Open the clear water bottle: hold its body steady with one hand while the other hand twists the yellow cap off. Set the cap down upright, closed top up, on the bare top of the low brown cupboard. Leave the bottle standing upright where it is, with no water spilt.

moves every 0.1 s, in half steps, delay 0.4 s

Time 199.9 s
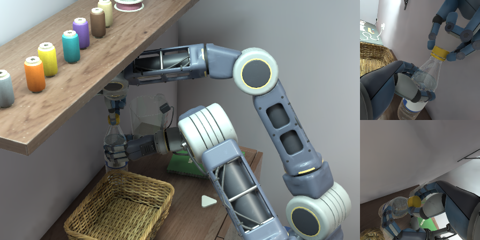C533 R467682542500600500497500600027t513520605i520559606m505559606r491534556e551630510 L467704542422529556558500581053t513493605i517428605m503427605r489427602e524646472

Rr500500498
Ri498475490m506483492r500500498
hold
R501496498500486500500t504538480r500500498
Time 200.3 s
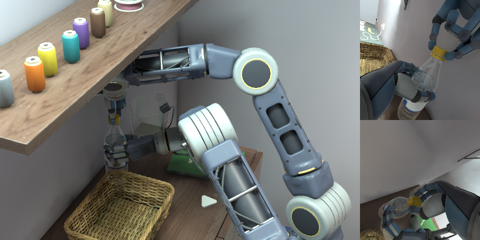C533 R467682542500600500497500600022t514521604i520557605m502555604r491534553e551630510 L467704542422529555558500582053t513493605i517428605m503427605r489427602e524646472

R501496498499458502500t499536483i504478492m500484492
R501496498499432502500i503478492r500501498e556480513 Lt500460489r501506499
R500496497500414500500r500501498
R500496497500426500500t495536483m500487493
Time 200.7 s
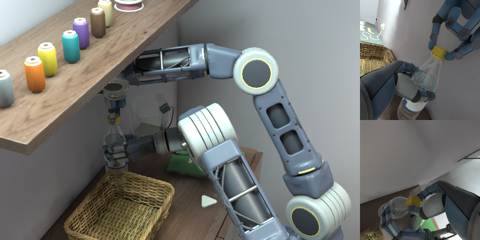C533 R467682542500600500497500600023t516521604i513557605m505555605r492534550e551630510 L467704542422529556558500581053t513493605i517428605m503427605r489427602e524646471

R501496496499462502500m500489495r500501499 Lt498461488m501513498r501507500
Rt496533484i498476491m500498500
Rt508521489i497479492m499492498 Lt495463489i500527497m501515498
R499498494t506515492m499487495
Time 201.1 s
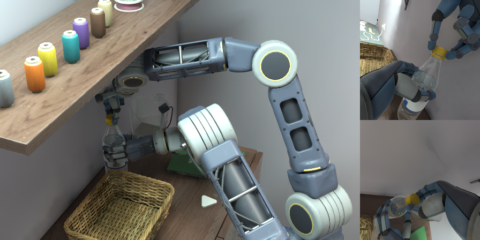C533 R467682543500600501447500585020t520521604i519558605m505550603r491535548e562626512 L466704542421529555557500582052t515492605i517427605m503427605r490427602e524647472

R499490494t505514492i497488495m500485493
R500478493t503512493i496486494m501489494
R500470493t504511494m501492497 Lt493463489i501528496r501507500
R502476494i499483493
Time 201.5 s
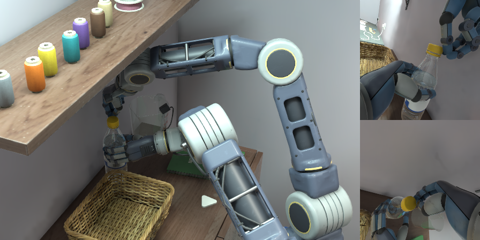C533 R467682543500600500439500579000t512544597i520544602m504547603r491536547e565625513 L467704541422529555557499582052t517490605i516425605m503426605r489427602e524646471

Rt500487509i500507502m502505505r500498508
Rm501504505 Lt495460488i500524496m501512497
R501498498500500500500t500489507 L501496498500500500500
Rt500494502i499496499m500499499
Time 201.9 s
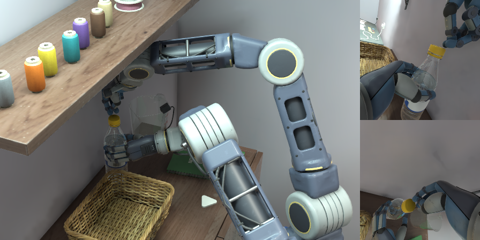C533 R467677542500600500438500579000t513548596i520541602m504538600r491536547e565625513 L467703543422529556558499581052t515493605i517427605m503427606r490427602e524646471

Rt501507495i498488496m500492495r500500498
Rt503518486i497482493m499487491
Rt503518486
Rt504516487m500492494r500500498
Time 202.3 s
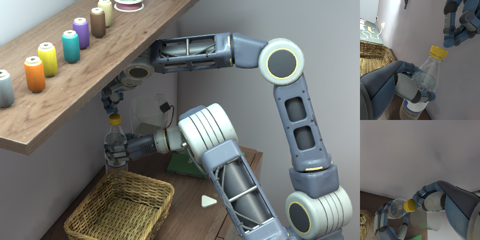C533 R467677542500600500438500579000t514548599i520548605m505540604r492534555e566625513 L467703543422529556558498581053t512494604i518428605m504428605r490428602e524646471

R503496500500510500500t504509492i504493497m499501499r500500499 Li500522497r500506499
R503496500500522500500t502486502i506510504m499519506r500500501
R503496500500538500500t500463506i505530507m501538508r500500503
R503496500500552500500t498458507i504533507m500539508r500500504 Lt501460489i499522497
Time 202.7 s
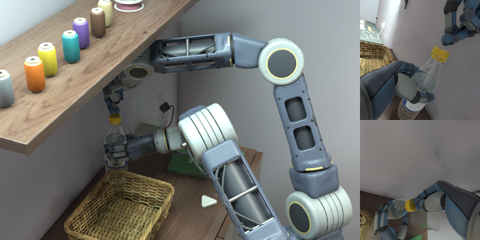C533 R467677542500600500438500579000t510549597i515541603m504531598r492534553e566625513 L467703543422529556558498582053t510494604i518429605m504428605r490427602e524646471

R503494500500554500500t497464505
R503494500500550500500t499483500i500512499m499513500r500500501
R503496500501542498500t500494500i499505499
R501498498501534498500i498503499m500502500
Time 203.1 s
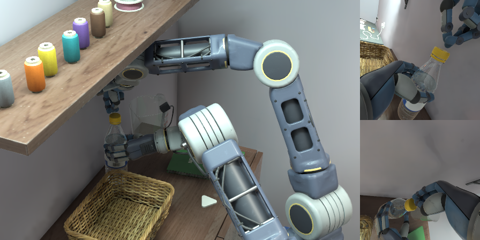C533 R467677542500600499452500588000t515542598i521549606m505540599r492534553e562625511 L467703543422529556558498582053t510494604i518429605m504428605r490427602e524646471

R502498497502520501500i499501499m501500500 Lt502460489m500512498
Rt500500501i499499499m501499500
R501498498500502500500i499498499
Rt501501501
